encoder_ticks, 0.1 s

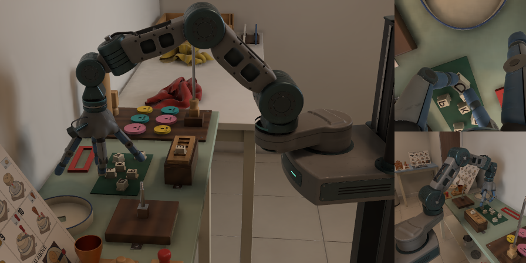R joints -18 21 37 80 0 62 75, 676 19 922, 0 0 -100, 20 -98 0, 20, tips 0 -17 157, 107 0 151, 0 21 157, -107 0 151. Torso joints 586. Camera 588 1283 1577, -12 -90 -41, -99 14 -1
1847,2293,2471,2961,2051,2757,2897,20,0,-17,157,107,0,151,0,21,157,-107,0,151,586

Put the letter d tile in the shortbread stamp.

1847,2294,2442,2968,2051,2780,2890,5,0,-7,152,106,0,151,0,3,148,-106,0,151,586
